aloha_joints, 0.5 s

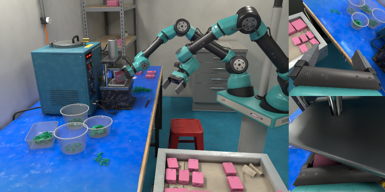R joints 27 41 83 147 17 7, 794 -500 200, 90 -14 -41, -16 -99 0, 81. L joints -34 47 95 85 -49 113, 649 -61 234, 80 18 -57, 22 -98 0, 94. Camera 1346 1050 710, -40 -84 -37, -90 44 -2
[-0.596, 0.812, 1.659, 1.489, -0.851, 1.971, 1.00, 0.465, 0.721, 1.447, 2.565, 0.290, 0.129, 0.86]

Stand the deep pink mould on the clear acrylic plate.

[-0.596, 0.813, 1.658, 1.490, -0.851, 1.970, 1.00, 0.466, 0.745, 1.421, 2.562, 0.289, 0.131, 0.81]
